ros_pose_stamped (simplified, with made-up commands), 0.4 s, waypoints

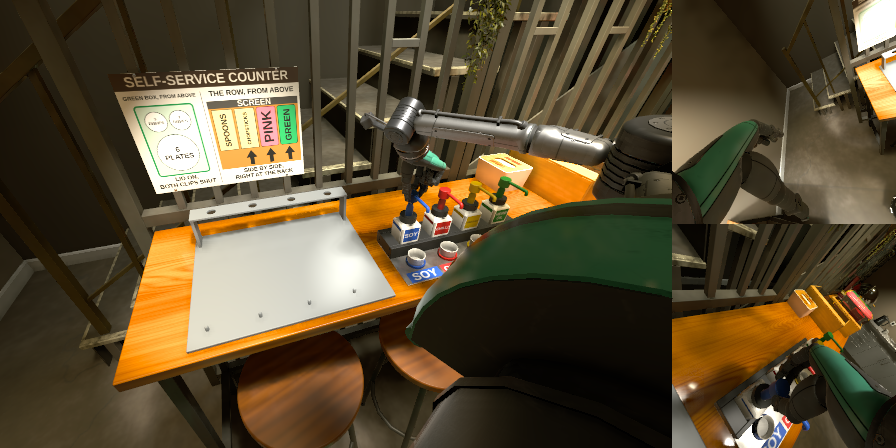R 362 -621 173, 1 0 -100, -4 -100 0, 20, tips 15 28 124, 24 63 125, 5 63 125, -10 43 56, -22 42 51. L 325 376 537, 0 0 -100, -100 0 0, 96, tips 15 12 123, 21 -106 124, 4 -106 125, -13 -107 122, -28 -104 102. Base. Head -45 36. Camera 67 -61 524, 57 -57 -59, -71 -71 1
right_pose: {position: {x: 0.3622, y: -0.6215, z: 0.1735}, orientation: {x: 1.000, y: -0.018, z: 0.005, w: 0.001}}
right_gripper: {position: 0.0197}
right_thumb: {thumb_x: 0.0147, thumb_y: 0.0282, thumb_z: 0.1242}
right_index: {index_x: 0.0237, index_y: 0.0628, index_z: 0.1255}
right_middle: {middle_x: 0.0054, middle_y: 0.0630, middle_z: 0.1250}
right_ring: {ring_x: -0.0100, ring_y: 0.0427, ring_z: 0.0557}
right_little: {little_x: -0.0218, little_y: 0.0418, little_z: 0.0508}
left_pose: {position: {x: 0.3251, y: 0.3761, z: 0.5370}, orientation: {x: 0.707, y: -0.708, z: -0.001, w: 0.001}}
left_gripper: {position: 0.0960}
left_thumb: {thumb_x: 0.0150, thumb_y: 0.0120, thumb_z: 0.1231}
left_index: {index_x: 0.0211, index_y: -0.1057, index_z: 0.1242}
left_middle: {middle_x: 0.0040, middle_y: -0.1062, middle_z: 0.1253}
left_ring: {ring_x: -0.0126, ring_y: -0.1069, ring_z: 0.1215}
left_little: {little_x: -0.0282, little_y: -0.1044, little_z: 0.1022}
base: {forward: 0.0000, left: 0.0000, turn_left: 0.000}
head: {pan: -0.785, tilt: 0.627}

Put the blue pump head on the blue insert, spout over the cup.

right_pose: {position: {x: 0.3622, y: -0.6215, z: 0.1635}, orientation: {x: 1.000, y: -0.018, z: 0.005, w: 0.002}}
right_gripper: {position: 0.0055}
right_thumb: {thumb_x: 0.0171, thumb_y: 0.0485, thumb_z: 0.1180}
right_index: {index_x: 0.0218, index_y: 0.0517, index_z: 0.1217}
right_middle: {middle_x: 0.0054, middle_y: 0.0553, middle_z: 0.1220}
right_ring: {ring_x: -0.0101, ring_y: 0.0429, ring_z: 0.0553}
right_little: {little_x: -0.0212, little_y: 0.0411, little_z: 0.0512}
left_pose: {position: {x: 0.3252, y: 0.3749, z: 0.5361}, orientation: {x: 0.707, y: -0.707, z: 0.000, w: 0.000}}
base: {forward: 0.0001, left: 0.0002, turn_left: 0.000}
